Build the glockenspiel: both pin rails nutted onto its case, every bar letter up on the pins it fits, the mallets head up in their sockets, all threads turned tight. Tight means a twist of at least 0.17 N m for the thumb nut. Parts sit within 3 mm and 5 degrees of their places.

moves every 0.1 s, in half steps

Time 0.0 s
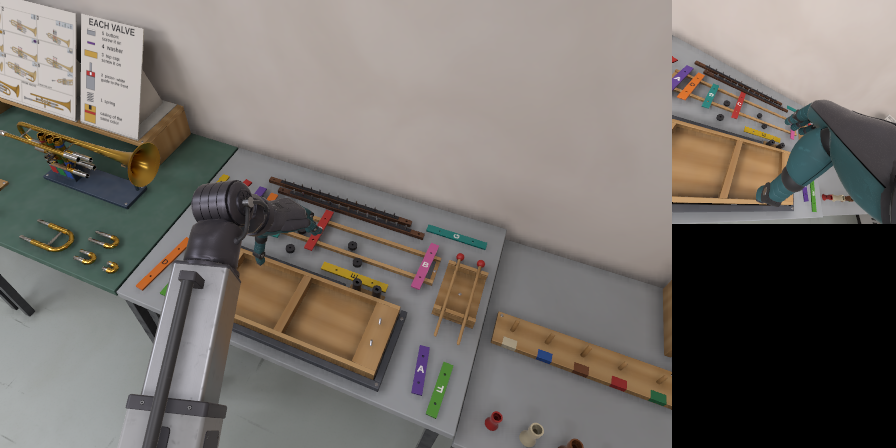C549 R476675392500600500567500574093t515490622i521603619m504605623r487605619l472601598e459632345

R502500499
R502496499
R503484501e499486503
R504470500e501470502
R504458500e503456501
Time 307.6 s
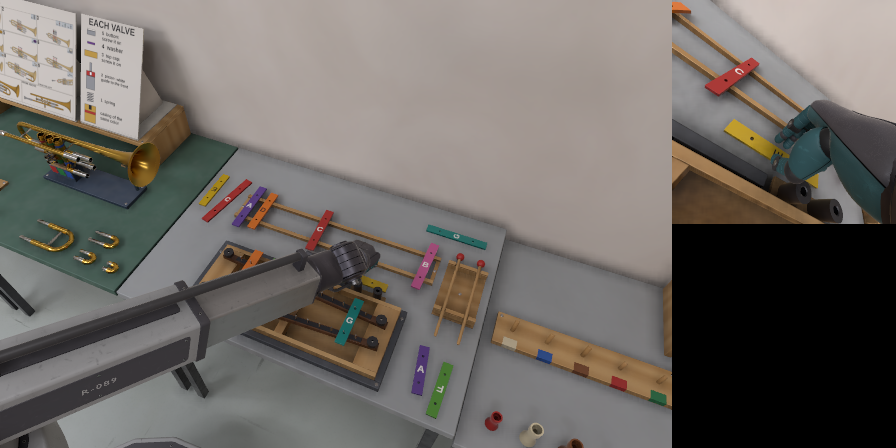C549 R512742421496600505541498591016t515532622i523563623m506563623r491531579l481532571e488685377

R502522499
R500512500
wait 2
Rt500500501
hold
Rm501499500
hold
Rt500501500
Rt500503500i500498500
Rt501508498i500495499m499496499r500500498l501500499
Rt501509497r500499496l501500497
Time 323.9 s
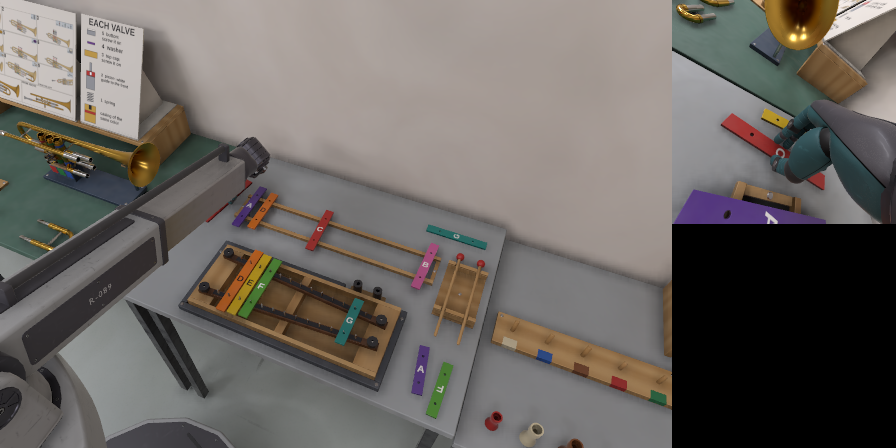C549 R422743485496600496417499556016t515531622i524561623m506563623r491532579l482532570e441687452

R502502499i500497499m500496498l501499496
Rm500497499r500499496
Ri500497500r500499496l501500497
Rt501506499m500497500r500499496l501500497
Rt501507498i499498500m500497499r500499496l501500496
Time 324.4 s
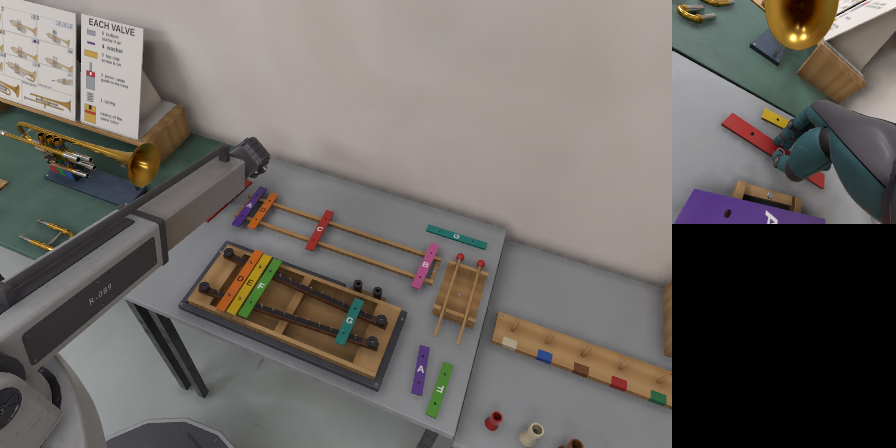C549 R422743485496600496417499556008t515536621i523558622m506561622r491530573l483531564e441687452

Rt501508497i499498499m499496499r500499496l501500496
Rt501509496i499498499r500499496l501500496
Rr500499496l501500497
Rt501509497i500499500r500499496l500500498
R503502501r500500496l500500498
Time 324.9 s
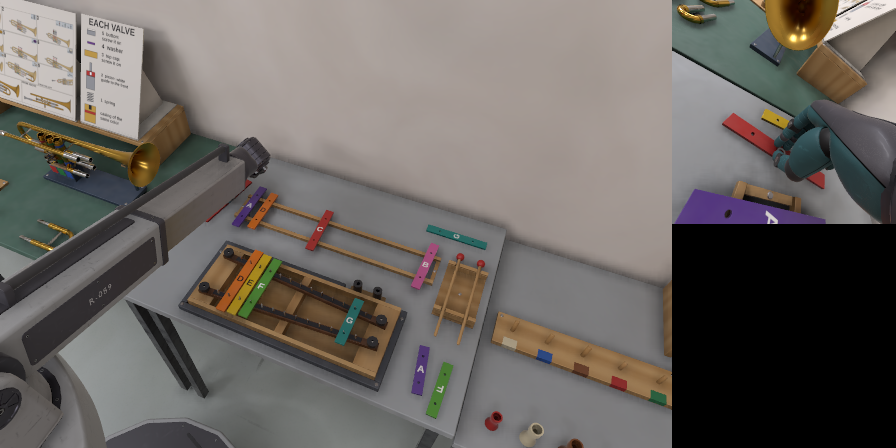C549 R422743485496600496417499556005t515537621i522555621m506560622r492528568l483531558e441687452

R503500501
hold
R500496500m500496498r500500497
R500492500
R502486499
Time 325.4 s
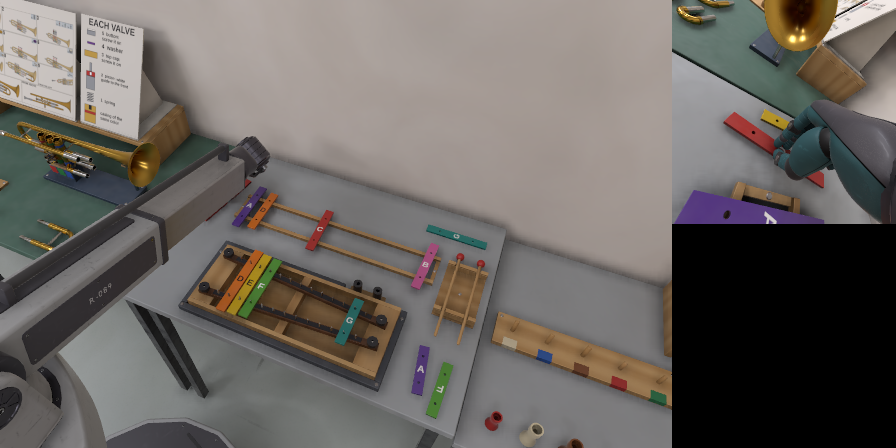C549 R422742485496600496417499556004t515539620i522555621m506562622r492528565l483531557e441686452

R502482499t501507497
R502484499
hold
hold
hold
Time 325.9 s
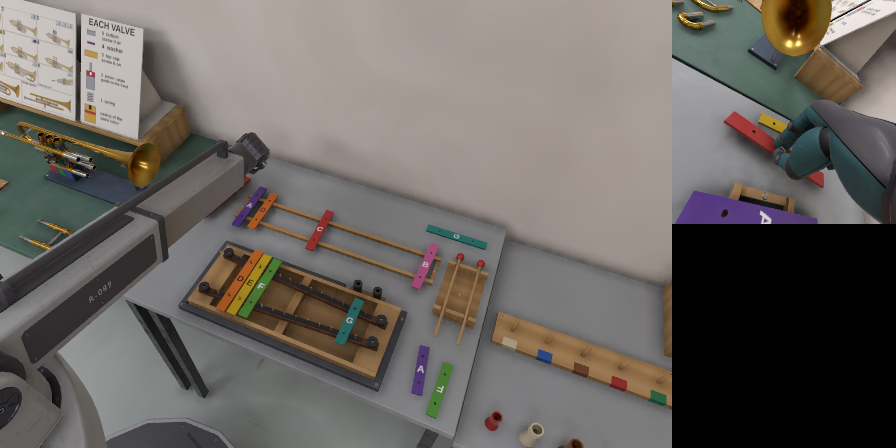C549 R422739485496600496417499556004t515540620i522555621m506563622r492528564l483531556e441684452

R507480479
R512462456500498500500
R516454432
R517458421501496502500
R520468413501494502500
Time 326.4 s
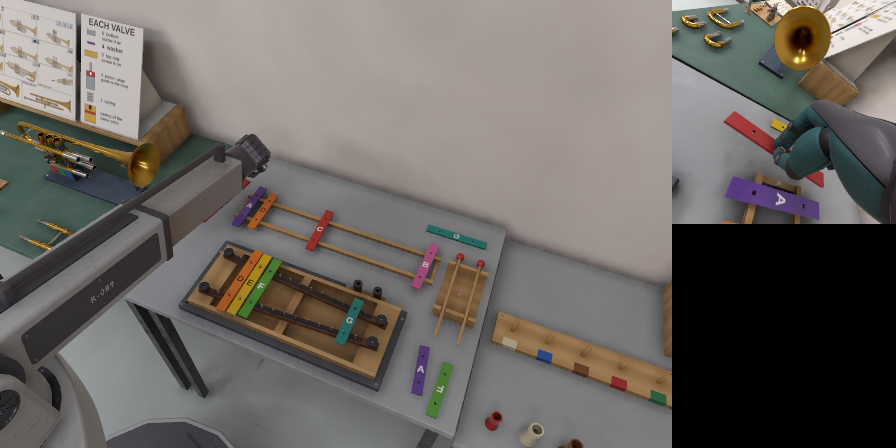C549 R425732474496600496417499555004t515540620i522555621m506563622r492528564l483531556e443676439

R522476407501492502500
R523480405501492502500
R523482405501492502500
R523482405501492502500
R523482405501490502500
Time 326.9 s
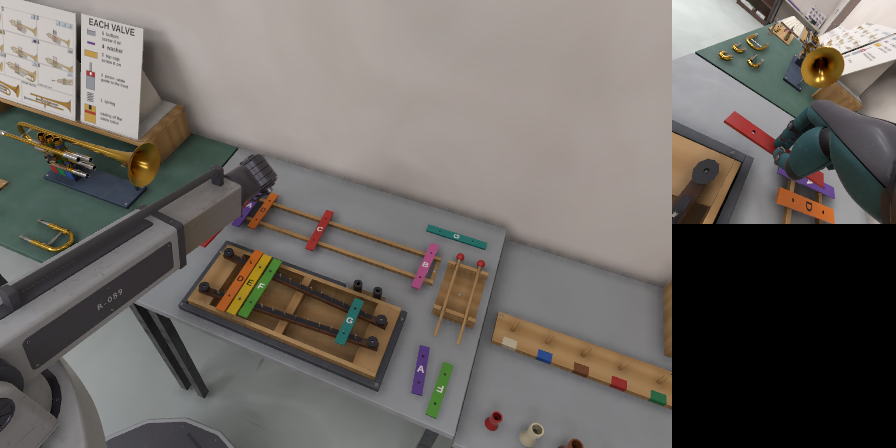C549 R430726448495600499413496549004t515540620i522555621m506563622r492528564l483531556e447671417

R523484405501490502500
R523484405500492500500
R523486405500492500500
R523492405501492502500
R524504406501492502500
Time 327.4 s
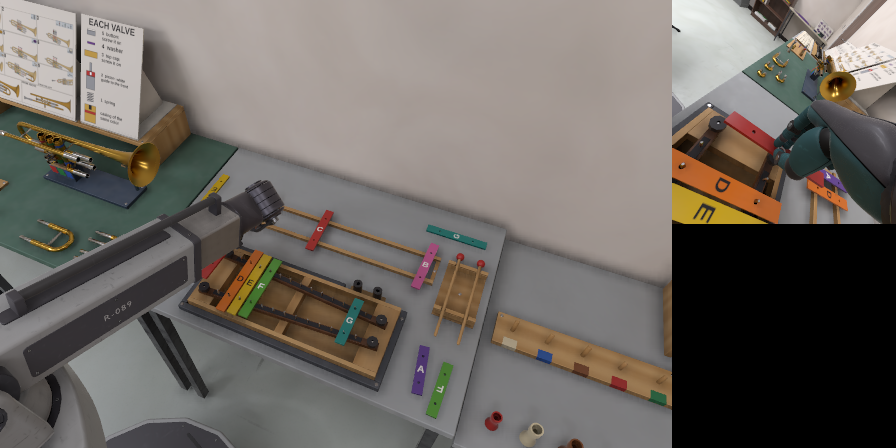C549 R435722423494600501410495542004t515540620i522555621m506563622r492528564l483531556e451668395

R523514414498492501500
R515512444498494501500
R507506479
hold
hold
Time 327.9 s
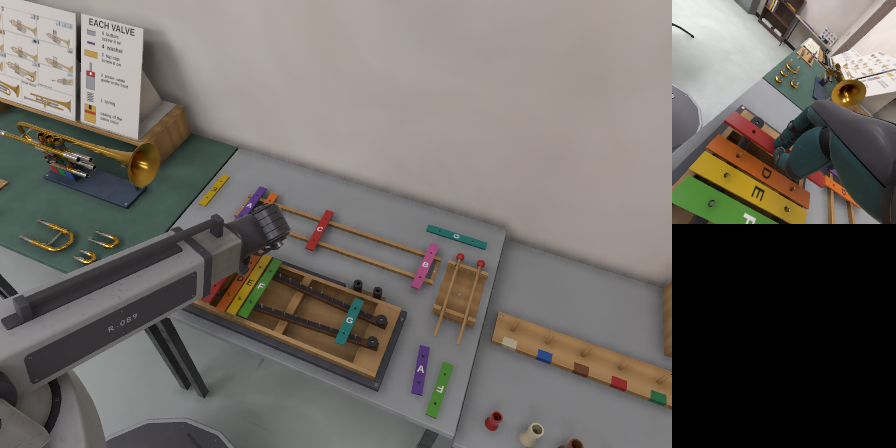C549 R438724411494600501408494539004t516540620i522555621m506563622r492528564l483531556e453669385

hold
hold
R503508501497498499500
R505516502496498500500
hold
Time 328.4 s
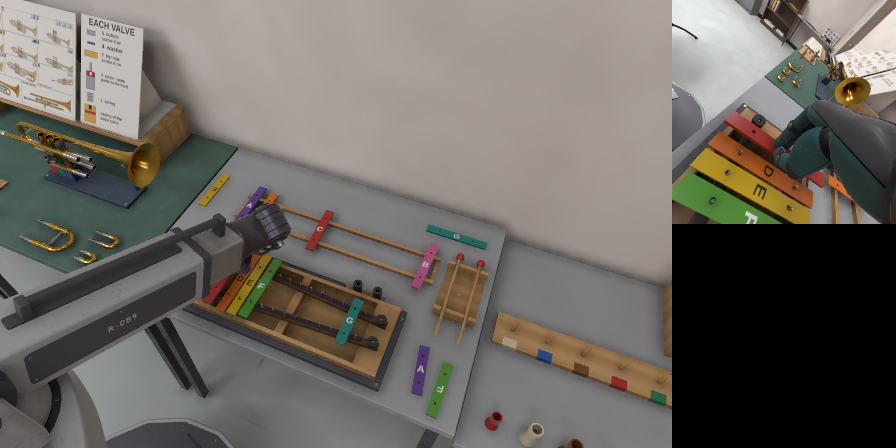C549 R439726411494600498408495538004t516540620i522555621m506563622r492528564l483531556e453671386

R503504501
R502502499
R502506499
R503508501
R503508501
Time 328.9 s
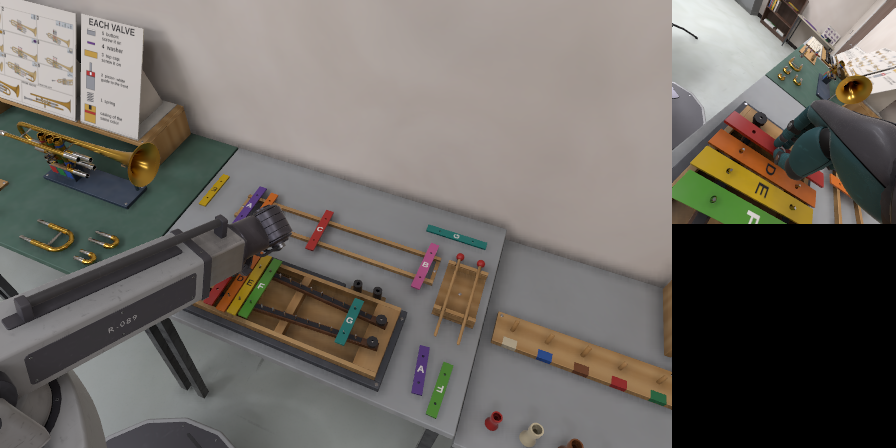C549 R439728411494600498408495538004t516540620i522555621m506563622r492528564l483531556e453672386

R502508499
R502506499
R500504500
hold
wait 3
R503502501
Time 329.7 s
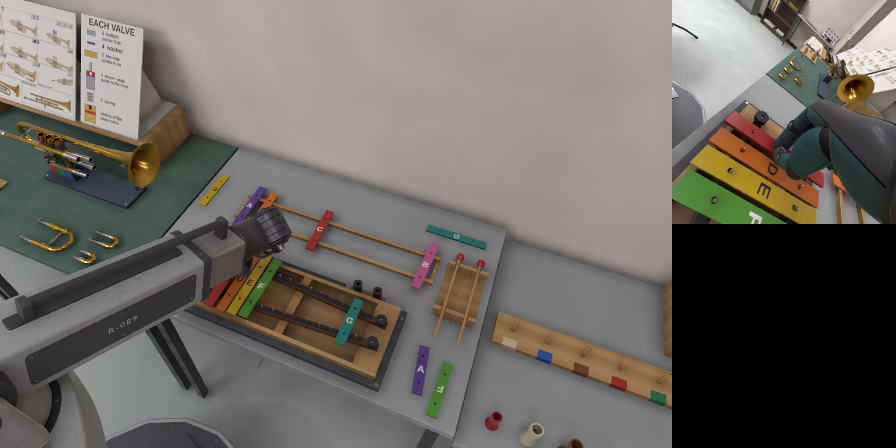C549 R439729411494600498408495538004t516540620i522555621m506563622r492528564l483531556e453673386

R503506501
hold
hold
hold
Rt501505498i500501500r500501500l500500502
Rt500499500i501504501m500497499r500500503l500501504
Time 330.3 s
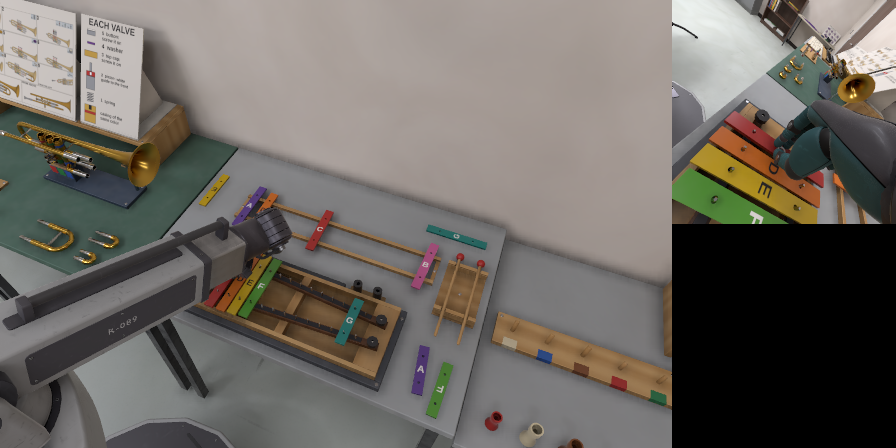C549 R439730411494600498408495538004t516540620i522555621m506563622r492528565l483531557e453674387

Rt500493502i501508502m500501500r500502509l500501511
Rt499492502i501508502l500500508
Rl500500506
Rr499501503
Rr499501503l500501502
Rt500499500r499501503l500501502
Rl500501502
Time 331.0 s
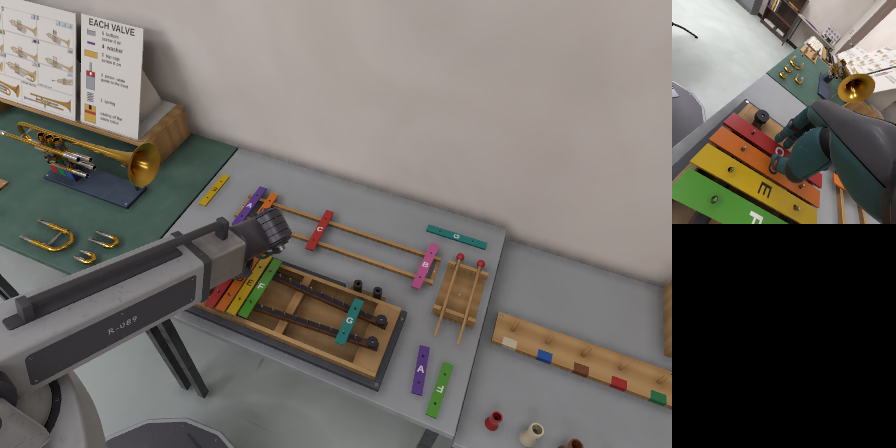C549 R439730411494600498408495538017t515532622i524564623m506564622r491531576l482532567e453674387

Rr500500501l500501502
Rl500500502
R503492501t500497500i500503500m500504500
R503478505t500494500i500506500m500507500
R507474528t500494500i500505500l500500501
R513484558
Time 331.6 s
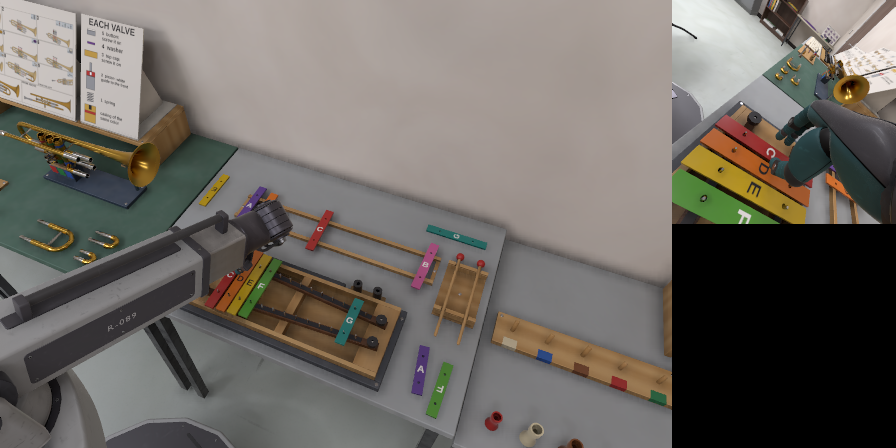C549 R439726415494600498408495538028t515526622i524569623m506570622r491531578l482532570e454671388

R517494587502500499500
R518502598501500497500
R520504601501500497500
R520504601503500496500
R521504603503502496500
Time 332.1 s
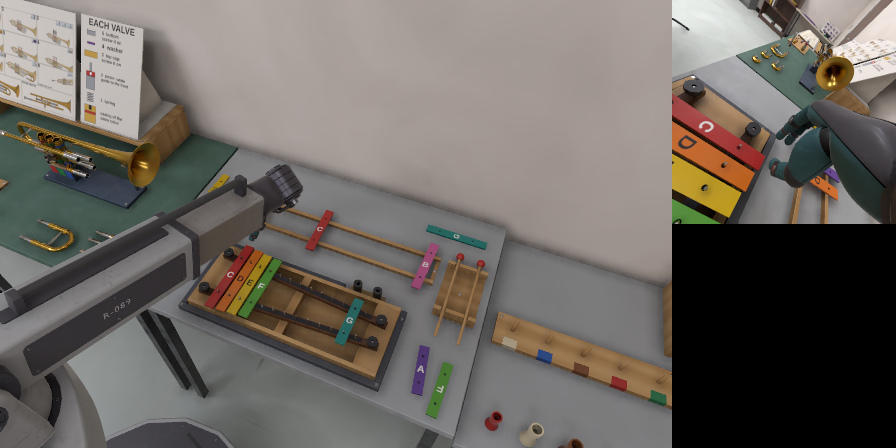C549 R444726441496600499408497538030t515525622i524569623m506570622r491531578l481532570e459671412

R520506601503502496500
R519506600503502496500
R519510600503500496500
R517520596503500496500
R517536592503502496500
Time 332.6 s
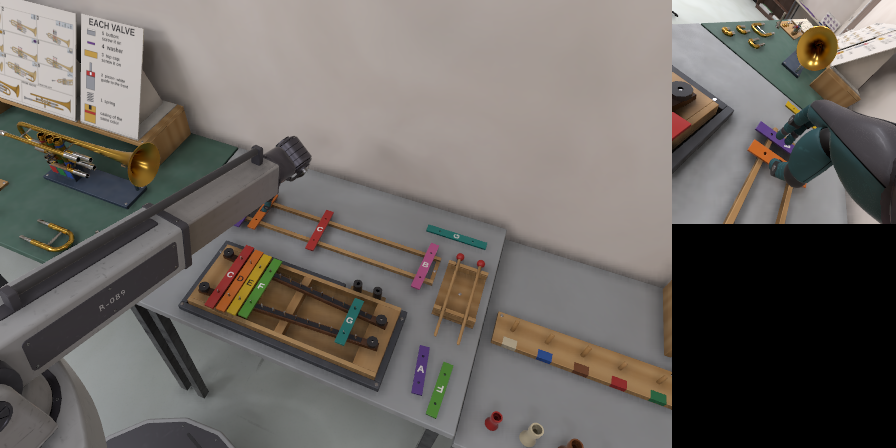C549 R449729467499600499408500539030t515525622i524569623m506570622r491531578l481532570e464674436

R515536568
R508520531
R503506505502500499500
R501500497
hold
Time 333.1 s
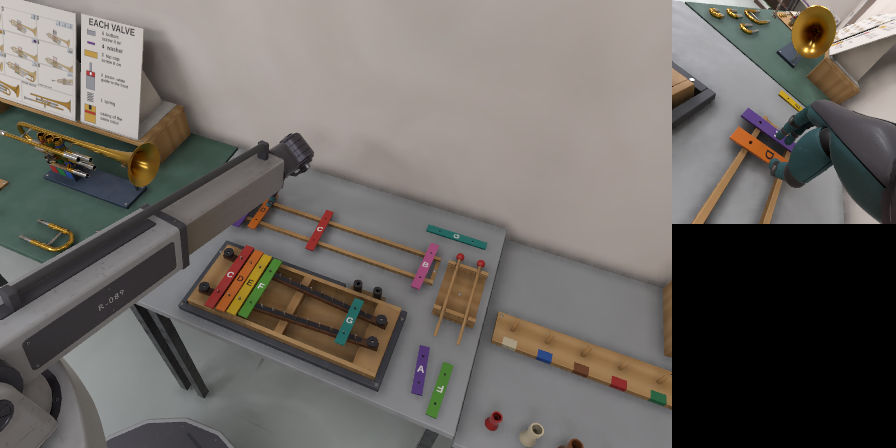C549 R450733473500600500408500539030t515525622i524569623m506570622r491531578l481532570e465678445

hold
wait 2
R502512499
R501526497503500501500
R501532497
R502530499
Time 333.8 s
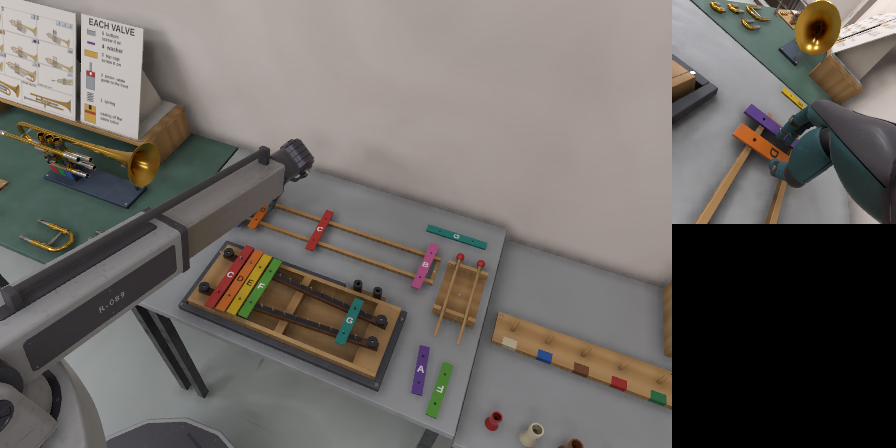C549 R450738473500600501408499539030t515525622i524569623m506570622r491531578l481532570e465682444

R502524499
R502518499
R502510499
hold
hold
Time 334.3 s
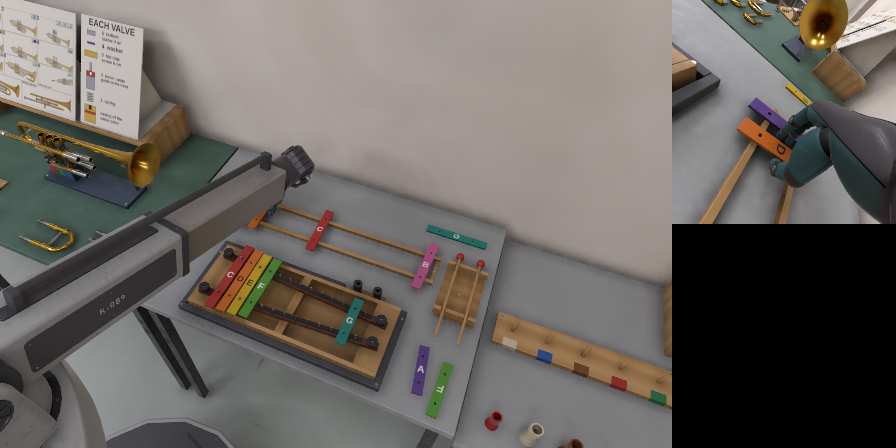C549 R450742473500600501408499539030t515525622i524569623m506570622r491531578l481532570e466686444

Rm500500501
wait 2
Rt500504500i500495500m500497500
Rt500505500i500494500m500494500
Rt500505500i500493499
Rt500504500i500493499m500494500
Rt500499500i500499500m500494500
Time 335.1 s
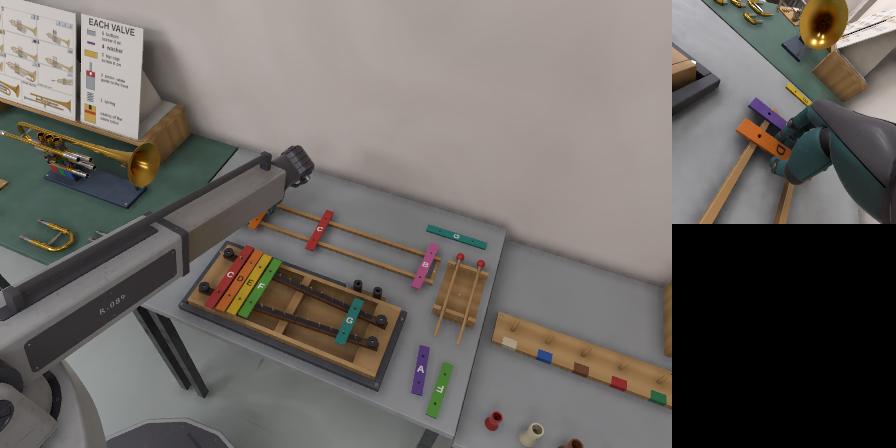C549 R450742473500600501408499539021t515528622i524564623m506565623r491531578l481532570e465686444

Rt501504499i499499500m500498499
Rt502512496i499496499m500496497r500499497l501500499
Rt502519493i499492498m500493496r500499496l502499496
Rt502519493i499491497m500491496r500499496
Ri499490498r500499496l502500496
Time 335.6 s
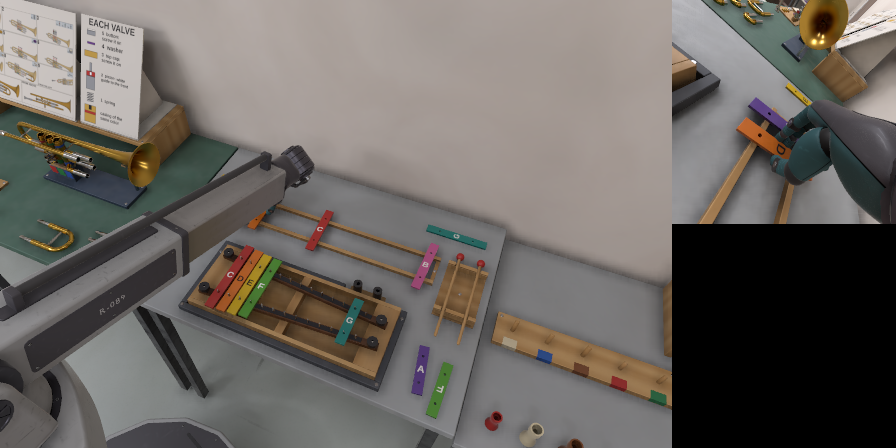C549 R450742473500600501408499539018t515530621i524563623m507563623r491530575l483531566e465686444

Rr500499496l502500496
Rr500499496l501499496
Rr500499496l501499496
Rr500499496l500499496
Rr500499496
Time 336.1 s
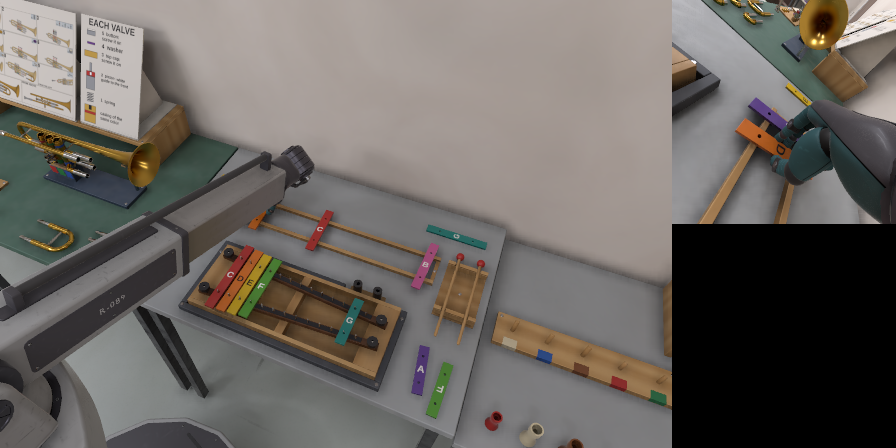C549 R450742473500600501408499539018t515530621i524562623m507563623r491529570l484530560e465686444

R502492499r500499496l500500498
R502482499t502518494r500500496l500501499
R506470490
R512458474
R523446456i498492498r500500497l501500500
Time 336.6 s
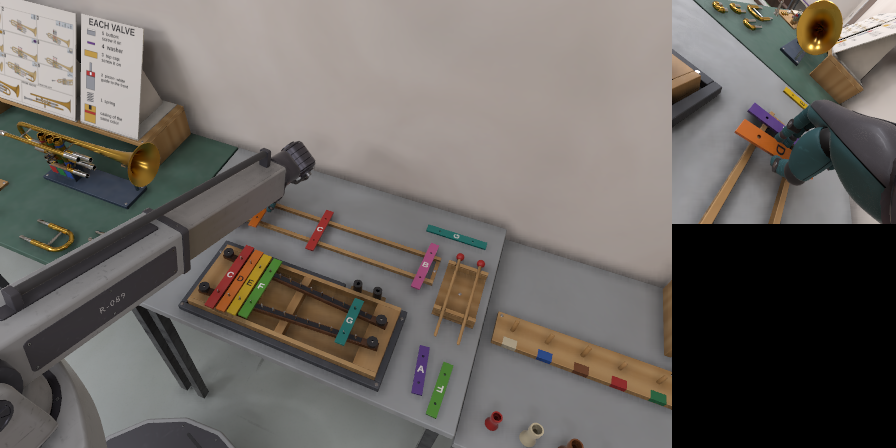C549 R451738472500600501408499539018t515530622i524562623m507563623r492528566l483531557e466681442

R530440439
R537446425
R543464415
R547480409
R548492406
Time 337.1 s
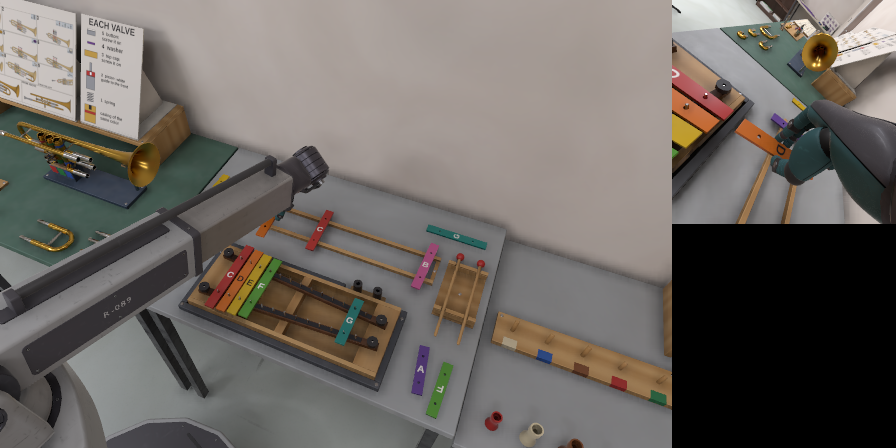C549 R461725451500600502408499539018t515530622i523562623m507563623r492528565l484531556e473671423

R547496404
R547498404
R548498401
R549498403497500499500
R549498403
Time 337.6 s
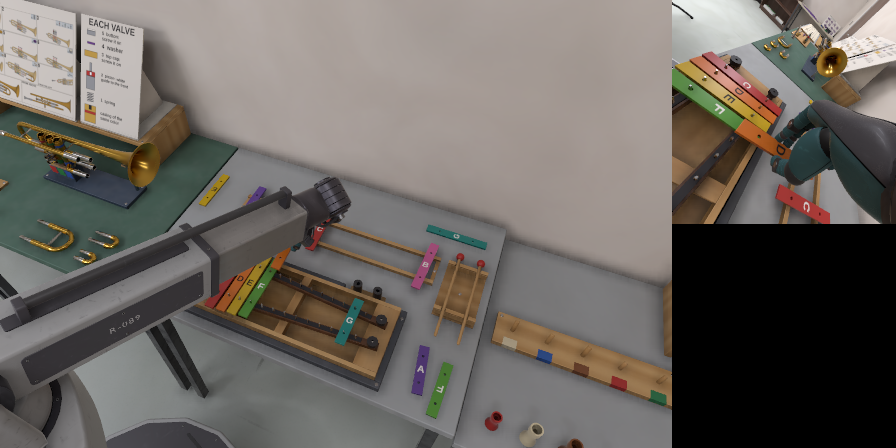C549 R473724426500600502408499539018t515530622i523562623m507563623r492528565l484531556e482669400

R547498404
R548500406
R548502406
R550508405
R549514403
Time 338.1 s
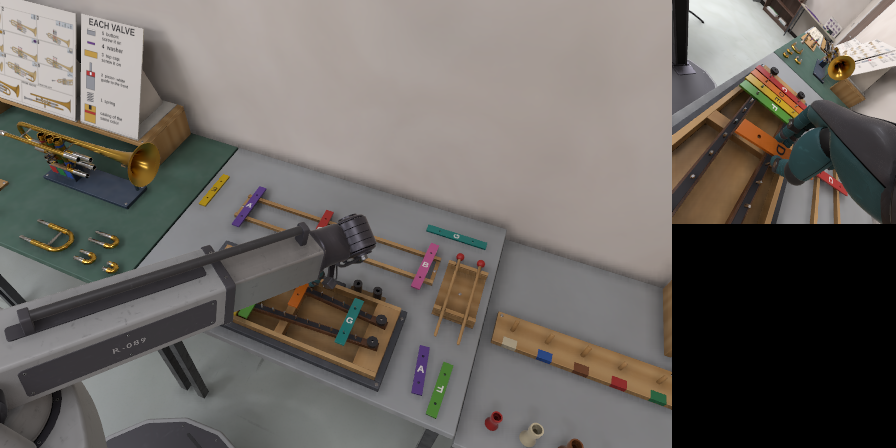C549 R484724403500600502408500540018t515530622i523562623m507563623r492528565l484531556e492669378

R538516426497502499500
R518510465
hold
R501500502498498501500
hold
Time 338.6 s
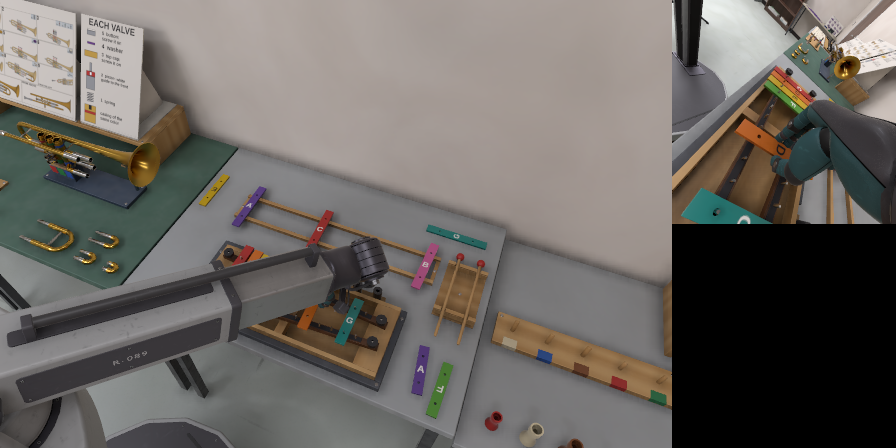C549 R489726391500600501408500540018t515530622i523562623m507563623r492528565l484531556e495671371

hold
R504508500497500499500
R504512500t504518494r500501498l500500501
R504510500
R502504499
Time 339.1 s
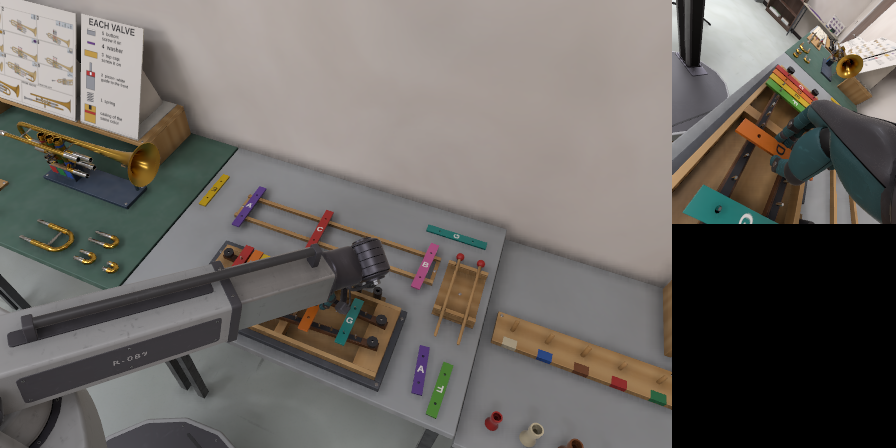C549 R490728391501600499408501540018t516530622i523562623m507563622r492529565l483531556e496672371

R502504499
R500506500
R501508502
R501506502
R503508501
